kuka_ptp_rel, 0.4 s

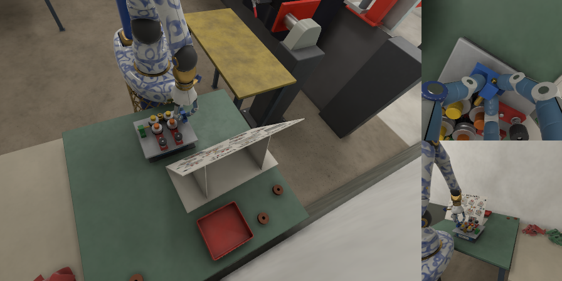R joints 18 11 27 137 -10 33 13, 359 34 99, 0 -1 -100, 100 7 0, 18, tips 0 -17 146, 14 8 146, -15 8 146. Torso joints 575. Base. Camera 823 -149 725, -42 31 -85, 42 90 12

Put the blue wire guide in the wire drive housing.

PTP_REL {A1 -1.16, A2 2.11, A3 -0.98, A4 0.48, A5 -2.17, A6 -2.32, A7 2.11}
GRIP(3.8)
SET_thumb({thumb_x 0.0, thumb_y -5.9, thumb_z 2.4})
SET_index({index_x 6.0, index_y 4.3, index_z 2.8})
SET_middle({middle_x -6.7, middle_y 4.5, middle_z 2.8})
